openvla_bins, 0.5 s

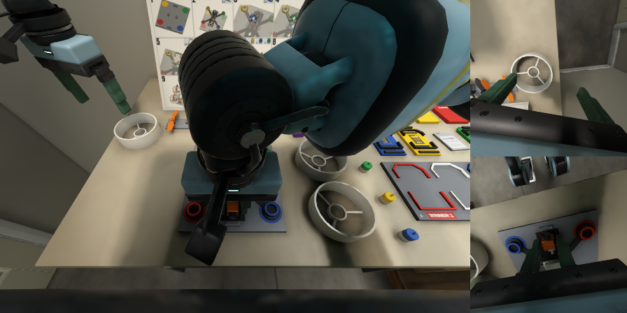R -4 85 289, 0 62 78, -100 0 0, 27. L -290 -120 369, 0 62 79, -94 -26 21, 110. Base. Head 0 52. Camera 318, 0 -62 -79

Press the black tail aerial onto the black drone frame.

129 118 116 128 128 128 78 128 128 128 128 128 128 254 128 128 128 128 128
